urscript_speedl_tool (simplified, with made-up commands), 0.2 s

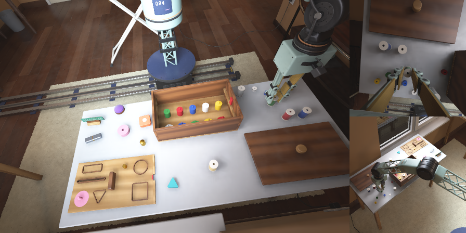R 356 574 430, 0 100 0, -99 0 -11, 28. Camera 1363, -9 84 53, 99 10 0

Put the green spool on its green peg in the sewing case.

speedl(in_tool([-0.001, 0.005, -0.070, 0.00, 0.00, 0.00]), a=5)
rq_move(225)
